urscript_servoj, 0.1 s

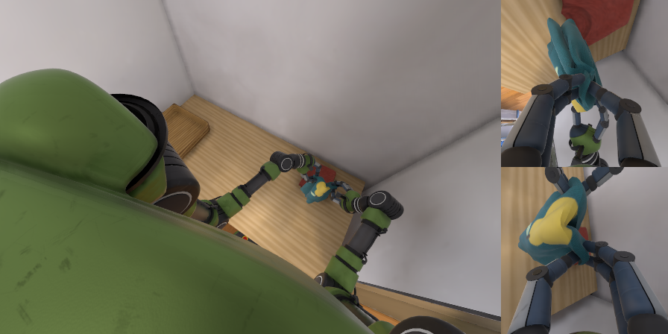R joints 6 -1 107 26 -108 -18, 532 -142 261, 60 52 -61, 73 -4 68, 0, tips 0 -12 143, 12 6 146, -12 3 146. L joints -18 -3 103 40 -39 168, 526 -44 262, 16 -60 -78, 87 -28 40, 1, tips 0 11 144, 12 -7 146, -12 -8 146. Torso joints 821. Base. Camera 86 34 1006, 38 25 -89, 55 -84 0
servoj([0.1093, -0.0179, 1.8717, 0.4575, -1.8810, -0.3132]) # right
rq_move(255) # right
set_thumb([0.000, -0.012, 0.143]) # right
set_index([0.012, 0.006, 0.146]) # right
set_middle([-0.012, 0.003, 0.146]) # right
servoj([-0.3058, -0.0456, 1.7917, 0.7018, -0.6874, 2.9358]) # left
rq_move(252) # left
set_thumb([0.000, 0.011, 0.144]) # left
set_index([0.012, -0.007, 0.146]) # left
set_middle([-0.012, -0.008, 0.146]) # left
set_torso([0.821])
set_base([0.000, 0.000, 0.0000])

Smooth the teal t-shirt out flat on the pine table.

servoj([0.1125, -0.0165, 1.8666, 0.4571, -1.8840, -0.3253]) # right
set_thumb([0.000, 0.009, 0.133]) # right
set_index([0.012, -0.013, 0.137]) # right
set_middle([-0.012, -0.014, 0.137]) # right
servoj([-0.3073, -0.0464, 1.7900, 0.7033, -0.6843, 2.9339]) # left
rq_move(255) # left
set_thumb([0.000, -0.010, 0.134]) # left
set_index([0.012, 0.009, 0.138]) # left
set_middle([-0.012, 0.008, 0.138]) # left
set_base([0.000, 0.000, 0.0002])
